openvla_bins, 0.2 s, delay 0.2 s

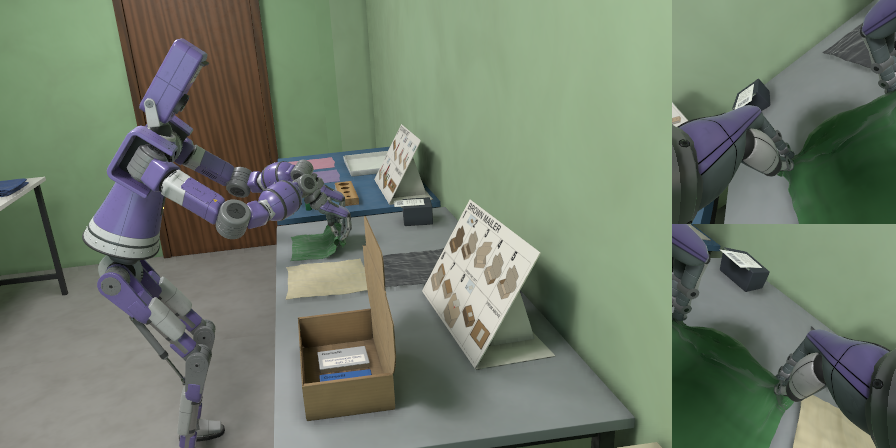R 17 39 2066, 11 94 33, 99 -13 4, 0, tips 15 37 125, 21 50 126, 4 49 125, -12 47 122. L 3 -17 2237, 11 94 33, -99 14 -5, 0, tips 15 -38 125, 22 -50 126, 3 -46 125, -13 -47 121. Base. Camera 779, -9 -94 -33

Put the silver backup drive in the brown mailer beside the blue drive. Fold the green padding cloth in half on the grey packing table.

121 125 126 128 129 126 0 128 128 128 128 128 128 128 128 128 128 128 128 121 124 126 128 129 125 0 128 128 128 128 128 128 128 128 128 128 128 128 128 128 128
